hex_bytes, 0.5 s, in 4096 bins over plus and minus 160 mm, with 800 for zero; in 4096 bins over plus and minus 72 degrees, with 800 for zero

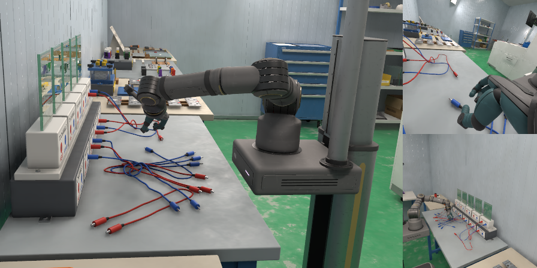R -137 359 1330, -40 85 35, 66 0 76, 12, tips 14 22 91, 14 57 91, 6 37 62. Base. Camera 439, 1 26 97, 100 -5 0

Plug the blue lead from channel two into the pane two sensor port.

7868A29477B7808871DB6800800800800800800800800800800800800
